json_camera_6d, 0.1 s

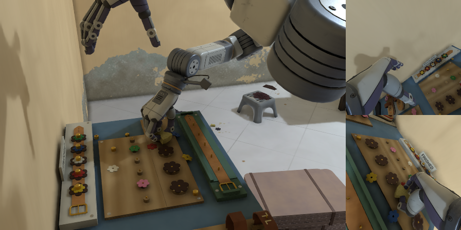R -34 67 990, 1 88 48, -73 34 -60, 5, tips 17 31 107, 18 58 109, 7 44 72, -9 40 64, -21 39 58. L -90 -132 640, 1 88 48, 99 -8 12, 96, tips 15 12 123, 21 -106 124, 4 -106 125, -13 -107 122, -28 -104 102. Base. Camera 546, -1 -88 -48
{"right": {"position": [-0.034, 0.067, 0.990], "rotation": [0.684, 0.343, -0.643, -0.729, 0.337, -0.596], "gripper": 0.005, "thumb": [0.017, 0.031, 0.107], "index": [0.018, 0.058, 0.109], "middle": [0.007, 0.044, 0.072], "ring": [-0.009, 0.040, 0.064], "little": [-0.021, 0.039, 0.058]}, "left": {"position": [-0.090, -0.132, 0.640], "rotation": [-0.141, -0.475, 0.869, 0.990, -0.081, 0.117], "gripper": 0.096, "thumb": [0.015, 0.012, 0.123], "index": [0.021, -0.106, 0.124], "middle": [0.004, -0.106, 0.125], "ring": [-0.013, -0.107, 0.122], "little": [-0.028, -0.104, 0.102]}, "base": [0.000, 0.000, 0.000]}

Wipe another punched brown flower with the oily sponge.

{"right": {"position": [-0.022, 0.065, 0.997], "rotation": [0.686, 0.341, -0.643, -0.728, 0.340, -0.595], "gripper": 0.002, "thumb": [0.018, 0.032, 0.106], "index": [0.019, 0.053, 0.107], "middle": [0.007, 0.044, 0.072], "ring": [-0.010, 0.041, 0.064], "little": [-0.021, 0.039, 0.058]}, "left": {"position": [-0.090, -0.132, 0.640], "rotation": [-0.141, -0.475, 0.869, 0.990, -0.081, 0.117], "gripper": 0.096, "thumb": [0.015, 0.012, 0.123], "index": [0.021, -0.106, 0.124], "middle": [0.004, -0.106, 0.125], "ring": [-0.013, -0.107, 0.122], "little": [-0.028, -0.104, 0.102]}, "base": [0.000, 0.000, 0.000]}
